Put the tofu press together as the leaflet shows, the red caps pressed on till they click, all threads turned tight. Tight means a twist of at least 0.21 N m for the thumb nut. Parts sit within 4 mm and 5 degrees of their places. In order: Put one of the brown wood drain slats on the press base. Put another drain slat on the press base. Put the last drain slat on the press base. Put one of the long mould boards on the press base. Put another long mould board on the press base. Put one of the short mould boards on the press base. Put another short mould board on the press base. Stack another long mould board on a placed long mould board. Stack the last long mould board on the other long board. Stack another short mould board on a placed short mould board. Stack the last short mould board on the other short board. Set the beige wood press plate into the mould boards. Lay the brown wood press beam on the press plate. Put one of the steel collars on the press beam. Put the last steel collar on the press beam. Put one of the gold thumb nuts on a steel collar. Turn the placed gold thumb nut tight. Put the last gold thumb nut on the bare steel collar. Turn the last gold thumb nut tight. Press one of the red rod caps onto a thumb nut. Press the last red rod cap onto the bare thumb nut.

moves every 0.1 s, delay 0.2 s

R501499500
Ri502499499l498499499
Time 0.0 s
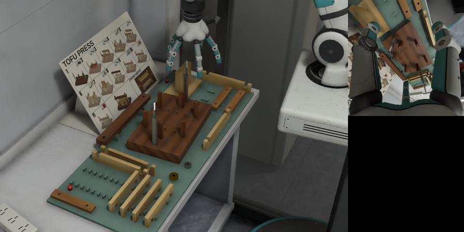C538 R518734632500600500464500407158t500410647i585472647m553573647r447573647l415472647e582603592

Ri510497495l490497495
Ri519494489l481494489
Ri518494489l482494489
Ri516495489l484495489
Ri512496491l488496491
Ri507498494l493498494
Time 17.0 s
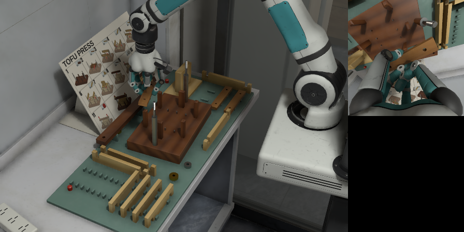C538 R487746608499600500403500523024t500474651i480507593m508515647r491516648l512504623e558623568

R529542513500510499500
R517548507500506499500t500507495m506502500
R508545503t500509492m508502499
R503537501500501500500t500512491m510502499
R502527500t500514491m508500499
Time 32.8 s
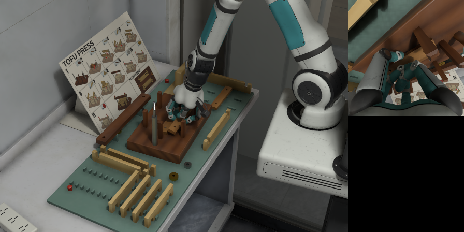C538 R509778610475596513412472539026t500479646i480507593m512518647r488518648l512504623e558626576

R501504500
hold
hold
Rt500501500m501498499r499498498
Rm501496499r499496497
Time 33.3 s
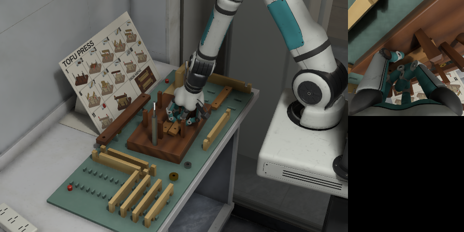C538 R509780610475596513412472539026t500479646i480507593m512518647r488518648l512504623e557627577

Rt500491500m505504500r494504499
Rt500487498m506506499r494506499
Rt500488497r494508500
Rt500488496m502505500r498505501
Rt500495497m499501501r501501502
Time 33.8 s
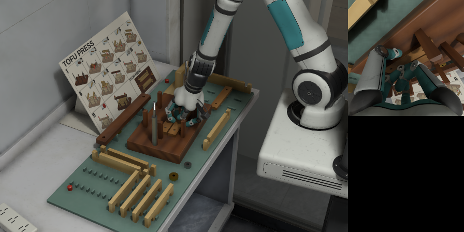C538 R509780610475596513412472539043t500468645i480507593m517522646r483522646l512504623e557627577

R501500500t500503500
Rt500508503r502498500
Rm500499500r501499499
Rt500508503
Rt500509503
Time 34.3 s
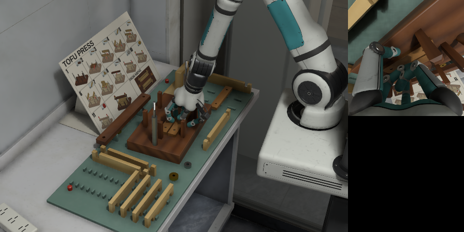C538 R509780610475596513412472539042t500469645i480507593m516523647r484523647l512504623e557627577

Rt500510502
hold
Rt500501500
R499498501t500492498
R499491500t500488498m500501500
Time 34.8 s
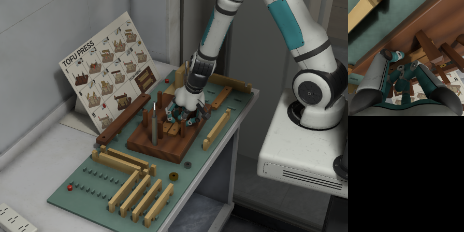C538 R509780610475596512412472539035t500480648i480507593m516523647r484523647l512504623e557627577

R500483500t500489498
R501479500t500496500
R503472501t500501501r499500500
R506463502499500499500t500503501
R515463507499500498500
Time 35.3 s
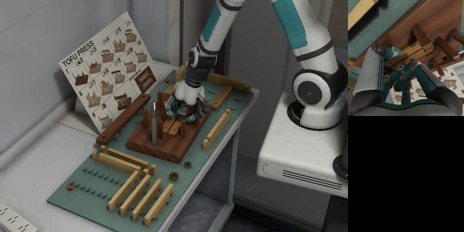C538 R509771610474596513412472539042t500469646i480507593m516523647r484523647l512504623e564621572

R531475516498501496500
R544490524497502495500t500501500
R549501529496502494500
R548508533496502493500
R542511540497502492500
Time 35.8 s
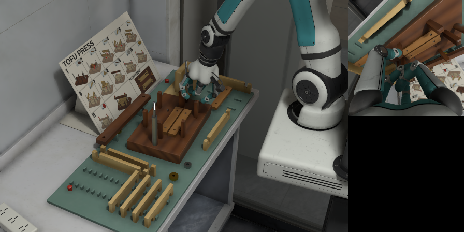C538 R527760619481598509411480542041t500471646i480507593m516523647r483523647l512504623e577616570

R534512547497502492500
R524511553497502493500
R517513555497502493500
R512519552497502494500
R509525543498501495500
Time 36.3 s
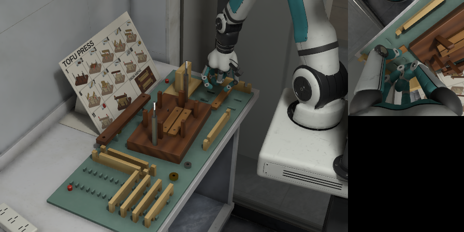C538 R544766645495600502411494546041t500472646i480507593m516523647r483523647l512504623e577624588

R506531527
R502532512501500498500
R501525503
R500516500
R501507499
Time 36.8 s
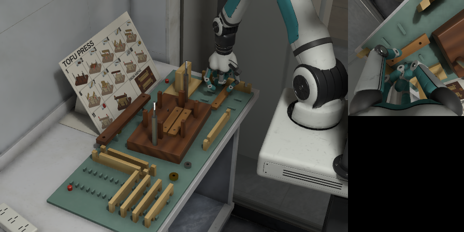C538 R547782658500600500412500547041t500472646i480507593m516523647r483523647l512504623e572637603

hold
R500499499
hold
hold
R501506499
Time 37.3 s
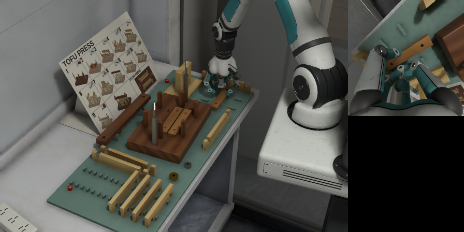C538 R547784659500600500412500547041t500472646i480507593m516523647r483523647l512504623e572638604

R501512499
R501514499
R500511500
R501506499
hold
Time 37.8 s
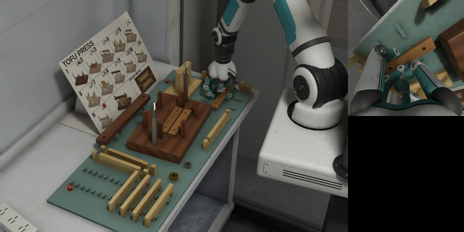C538 R547789659500600500412500547041t500472646i480507593m516523647r483523647l512504623e570642607

hold
hold
Rt500508500m496493500r505493500
hold
hold
Rt500503500m498497499
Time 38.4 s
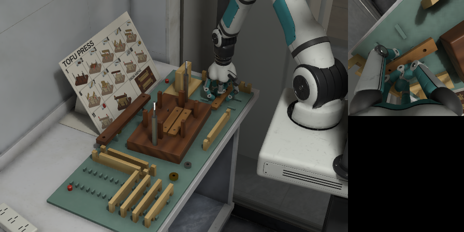C538 R547790658500600500412500547035t500475647i480507593m515521647r485521647l512504623e570642607

Rt500506498m497495498r504495498
Rt500508497m495493497r505494497
Rt500511496m494491497r506492496
Rt500513494m494490496r505491495
Rt500514493m494489495r504490495
Rt500516491m495488494r504489494
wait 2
R500487500t500501500m501498499r499498500
R500474499t500501499m501498498
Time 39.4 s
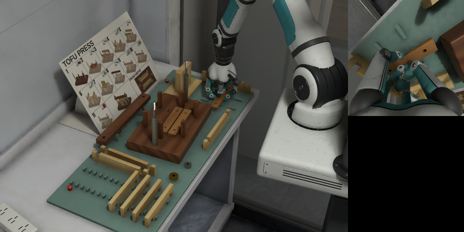C538 R547790658500600500412500547026t500479647i480507593m511518648r489518647l512504623e570642607

R499461493499500500500t500503498m502497497r498496499
R498453485499500499500t500506496m502495496r498495498
R495454473499500498500t500508496m501494497r499494498
R491462460499499497500t500511494m500493498r499493497
R489473451498499496500
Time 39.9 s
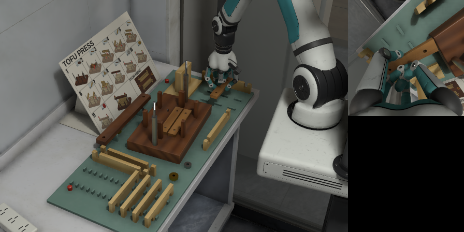C538 R546772654501600500412501547027t500477647i480507593m513517645r488517647l512504623e574629594

R487483447497499496500
R482489448497498495500t500503500m499499501r501499500
R475490450497498495500t500505500m498498501
R464490459497499495500t500507499m498497501r502498500
R455491470496499495500t500509498m498495501r502496500
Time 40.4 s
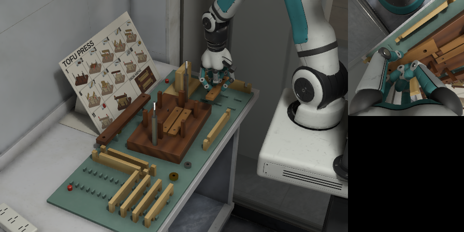C538 R538760627509600497411510544028t500477647i480507593m512518647r488518647l512504623e572620576

R447492483496498495500t500511496m498493499r502494499
R443494494497498495500t500511494m498490496r502491497
R443499501497499496500
R445507504497499497500
R455522504498499497500t500501498m502499498r500497497
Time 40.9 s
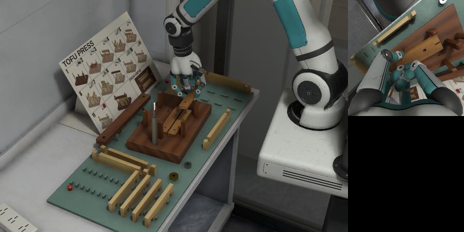C538 R511756616519598492411521541027t500479648i480507593m512518649r488518648l512504623e556627576

R466534503499499498500t500503496m503501498r498497497
R481538502t500504494m504501498r497498497
R493535501t500507494m503499497r498496497
R500527500500500501500t500509495m500495497r499494497
R501518500t500511497m497491497r501492498
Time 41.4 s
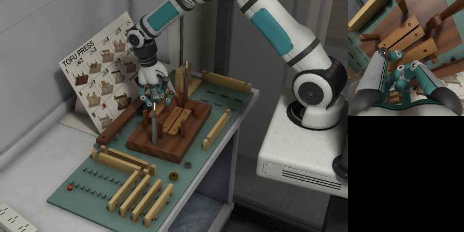C538 R492771618524596489412527539030t500478645i480507593m514520647r487518646l512504623e540644583

R501509500
Rt500500503m497496501r502498501
Rt500501503m495493500r504496501
Rt500502502m495493500r505495500
Rt500506499m495491498r506493499
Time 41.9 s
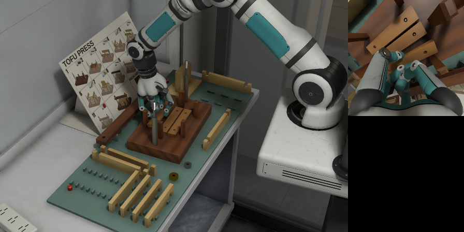C538 R491778618524597490412526539029t500478648i480507593m514519648r487518647l512504623e538647584

Rt500509495m495491496r505493497
Rt500512492m497492495r503493496
R502499501
hold
Rt500504498m501501498r497500498
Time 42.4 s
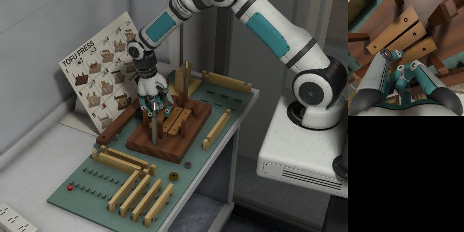C538 R491778618524597490412526539025t500477648i480507593m511516648r490516648l512504623e538647584

Rt500506497m502501498r495501499
Rt500509496m503501498r493502499
R500499500500500499500t500511495m503498498r493499498
R500499500500501498500t500512494m503495499r496496498
R500500500500501498500t500511494m501491499r500492498
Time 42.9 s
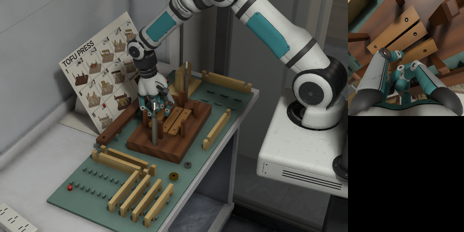C538 R492778618524597490412526539030t500479647i480507593m513520646r486520647l512504623e538647584

R500502500
R501504500
R501504500t500498501m497495499r506495499
R501503500m495492497r508494499
Rt500498502m493489496r509495500
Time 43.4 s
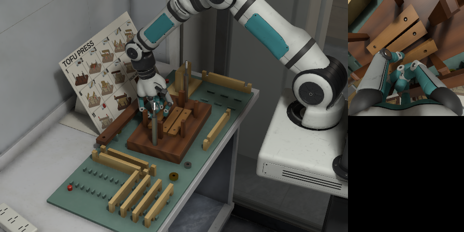C538 R491780618526596489413528540030t500481646i480507593m514520648r484520647l512504623e537649585

Rt500501500m493489495r509494498
Rt500506498m494490495r506492497
Rt500511495m496492495r502493496
R501497500
R501493500t500507497m503503501r493502500
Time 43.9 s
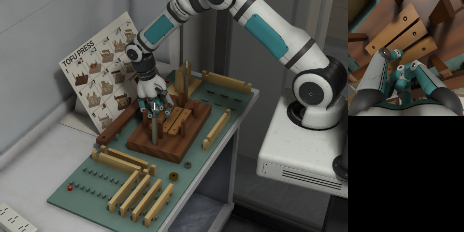C538 R491780618526596489413528540023t500475649i480507593m510514646r493515647l512504623e537649585

R501492500t500511495m506506502r489503500
R501495500t500515491m508506502r487501499
Rt500516490m508504502r488500499
Rt500515490m506497500r494496499
Rt500512493m501489497r502491498
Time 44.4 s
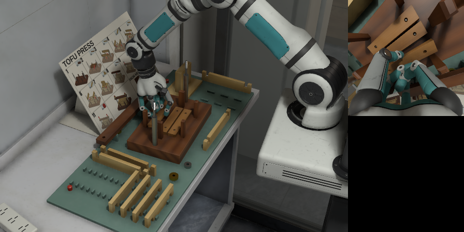C538 R491778618526596489413528540032t500482645i480507593m515523648r482520647l512504623e538648584

R501499500501500499500
hold
R501501499501500499500t500493505
R501503499t500489508
R501504500t500487508
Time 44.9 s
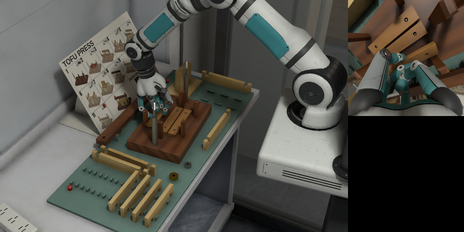C538 R491778618527596490413528540034t500484643i480507593m518523649r480522648l512504623e537648584

R501503500m499494498r502494498
R501502500t500502499m499494498r503495499
R501501500t500508496
Rt500512493m500495498
Rt500514492
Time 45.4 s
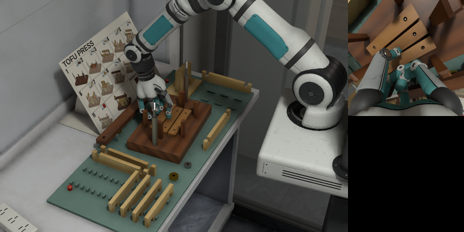C538 R491780618527596491413529540031t500470652i480507593m517513646r483512645l512504623e536650584

Rt500517490
R501499500t500521488m499495498
R501499500500499500500t500524485r500495498
R500499500500498500500t500526484
R499499500500498500500t500525486r500491497
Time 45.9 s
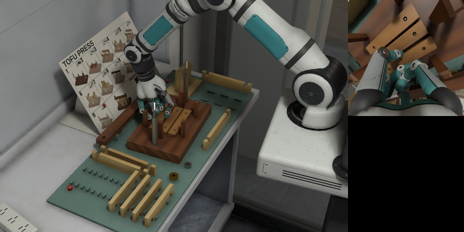C538 R491780618527596491413529540030t500477646i480507593m518516647r485517648l512504623e536650584

R498500501500498500500
R499501501500498500500
R499501500t500497503
R499501500500499501500t500496504
Rt500496504
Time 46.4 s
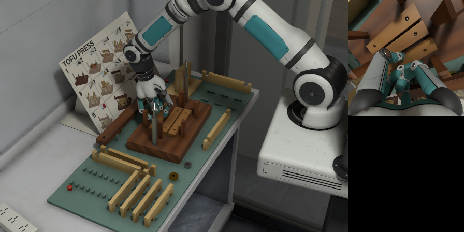C538 R491780618528596492412529536031t500481645i480507593m519519648r485520648l512504623e536650584

Rt500502501r500493498
Rt500510496m499494498r500496499
Rt500507496m501500499r498502500
Rt500491497m505507499r495507499
Rt500489497
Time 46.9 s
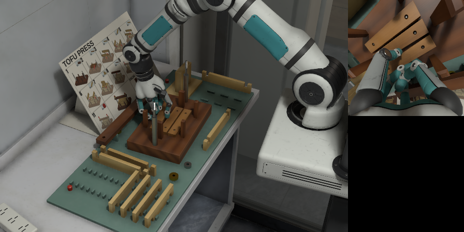C538 R490780618528596492411529536030t500473650i480507593m518513646r484513647l512504623e536650584

Rt500487498m506506499r494506499
Rt500495500m501505501r498505501
Rt500504500m497503501r502503501
Rt500508500m495502501r504502501
Rt500508499m491503501
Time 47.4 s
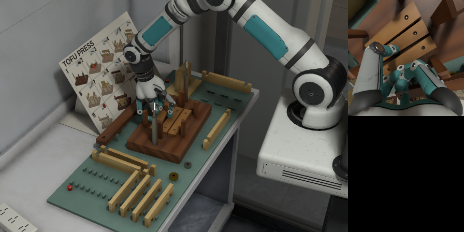C538 R491780618528596492411529536050t500462647i480507593m523521645r479521646l512504623e536650584

Rt500504500m490503502
Rm489503502r502501500
Rm493503502r501500500
Rm498504501
Rm505504500
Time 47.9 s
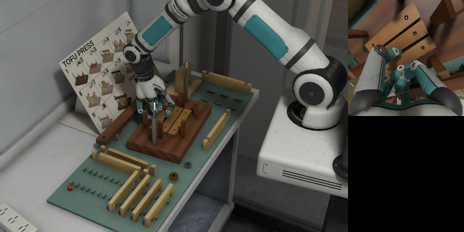C538 R491780618527596492411528536040t500470647i480507593m512522647r483523647l512504623e536650584

Rm510503499r499500500
R502499501500503500500m513500499
R502497501500505500500m515499498
R504497501500504500500m509500499
R505498501t500501499m497501500
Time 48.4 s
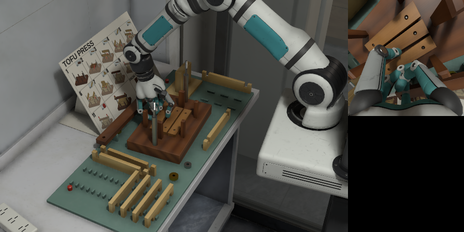C538 R491780618527596491412529538043t500470647i480507593m521522646r483523646l512504623e536650584

R504499500m492502502r501500500
R503499499m491501501
R503499499m495500501
hold
R502499500
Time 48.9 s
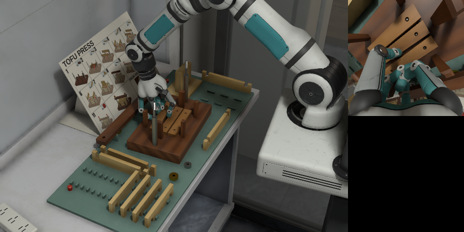C538 R492780618527596490413529540042t500471646i480507593m518524646r483523647l512504623e537649584

hold
R502499499
hold
R502499500
R502500500
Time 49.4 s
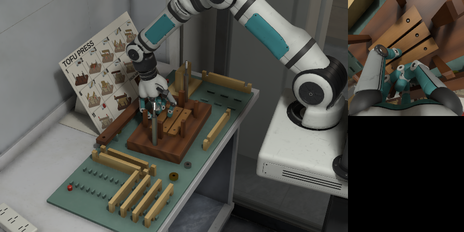C538 R493780618527596490413529540041t500471646i480507593m517523647r483523647l512504623e537648584

hold
hold
R499498500
R498497500
R498493500
R499489500
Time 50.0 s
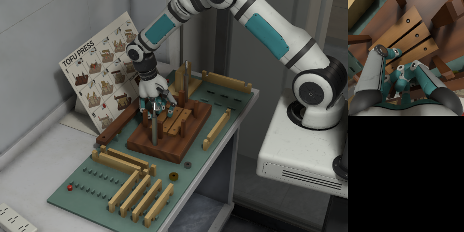C538 R493779618527596490413529540041t500471646i480507593m517523647r483523647l512504623e537648584

R500491500
hold
R500499500
hold
hold
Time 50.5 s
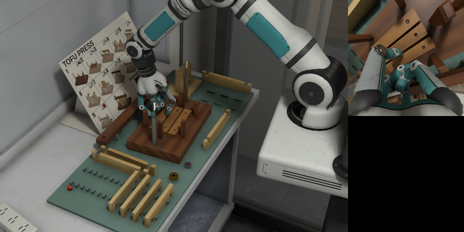C538 R492776618527596490413529540041t500471646i480507593m517523647r483523647l512504623e538647583

hold
R503487500
R507475499501501501500
R521469497502501504500
R537469494502501506500
R549473492503501508500
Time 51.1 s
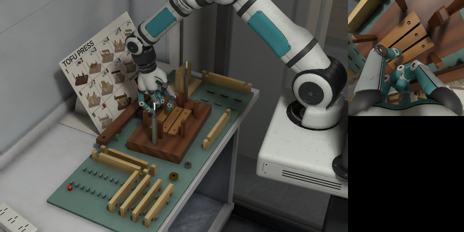C538 R494770618526596491413527541041t500471646i480507593m517523647r483523647l512504623e544639581

R555480491503502509500
R557483491503502510500
R555486491503502510500
R549500492503501508500
R541517494503501506500
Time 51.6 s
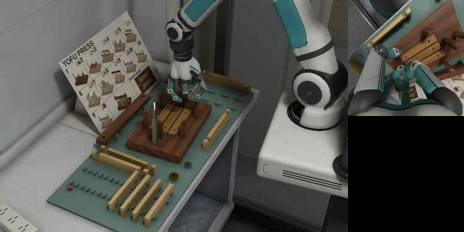C538 R521758613508600497411509545041t500471646i480507593m517523647r483523647l512504623e570618570

R524529497501501503500
R509533499500501501500
R501528499500500500500
R500518499
R501508500
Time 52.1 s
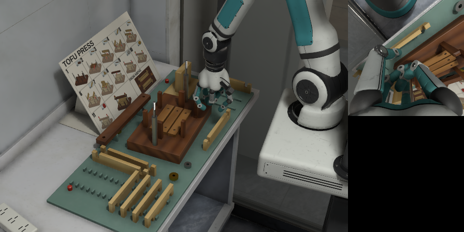C538 R535770611500600500412500547041t500471646i480507593m517523647r483523647l512504623e570620575

hold
hold
hold
Rt500502500i511496526m498498500r501499500l480494518
R502501499t500505500i561480558m497496500r503496500l424475530
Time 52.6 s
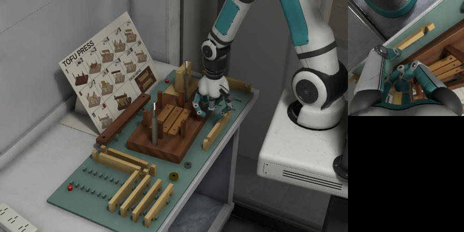C538 R535773611500600500411500546041t500471646i480507593m517523647r483523647l512504623e569621576

R506506499t500505500i624459539m497496500l377460503
R511512498t500505500i623460510m497495500r503496500
R512513498t500505500m497495500r503496500
R510510499500501500500t500504498i532490479m497497498r502497498
R506505499t500514493i507498494m492490494r507490494l496499496
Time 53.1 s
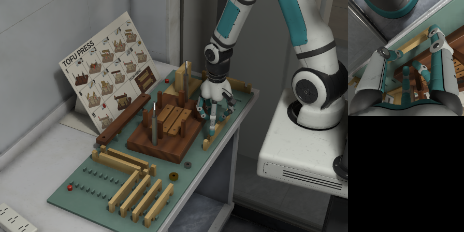C538 R539778610500600500411500546029t500478647i603467638m514518647r487518647l394465635e568622579

Rt500501500i504499496m499499500r500499500l498499498
Rt500506497i502499498m496494497r504495497l501500500
Rt500510494i500499500m493491494r506491495l502500501
R501501500t500496503i504498496m502503502r498502502l497499497
R501506500t500497502i504499496m501502501r499502501l496499497
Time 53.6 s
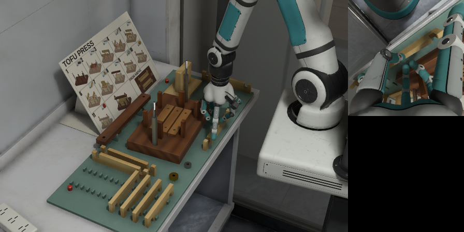C538 R540779610500600500412500547009t500488642i608465633m507510643r492511643l392465633e567623580

R501512500t500490506m505508505r496507505l497499497
R501514500i504499496l496499496
R501512500501500501500i504499496
R501506500i504499496
hold
